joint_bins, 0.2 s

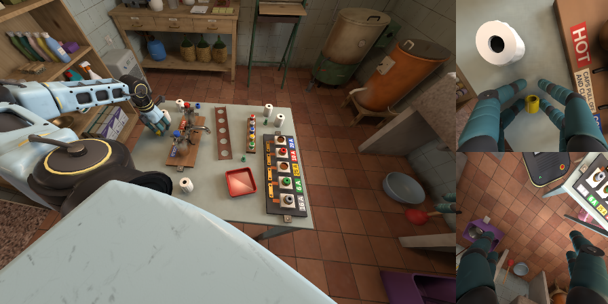R joints 112 77 -90 117 104 -106 -25, 388 -320 255, 0 0 -100, 38 93 0, 112, tips 19 -66 131, 19 66 131, -19 66 131, -19 -66 131. L joints 72 106 -95 102 -90 63 -85, 315 556 22, 6 1 -100, 15 -99 0, 16, tips 19 16 131, 19 -16 131, -19 -18 132, -19 18 132. Torso joints 712. Base. Head 35 57. Camera 110 41 549, 44 31 -84, 57 -82 0

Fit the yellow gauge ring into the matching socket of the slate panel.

128 128 128 128 128 128 128 255 128 128 128 128 128 128 128 128 128 128 128 128 133 152 117 151 116 93 132 38 128 128 128 128 128 128 128 129 128 128 128 128 128 128 128 128 128 128
